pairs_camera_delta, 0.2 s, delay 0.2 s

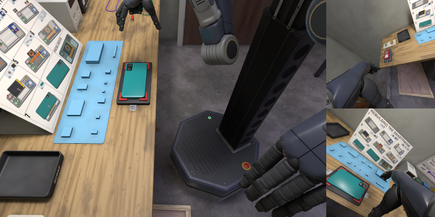R -74 -263 695, 1 59 81, -100 -1 2, 96, tips 15 -12 123, 24 106 124, 7 107 126, -10 40 66, -22 39 60. L 169 85 313, 1 59 81, 89 -37 26, 96, tips 15 12 123, 21 -106 124, 4 -106 125, -13 -107 122, -28 -104 102. Base. Camera 1420, -1 -59 -81

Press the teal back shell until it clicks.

done
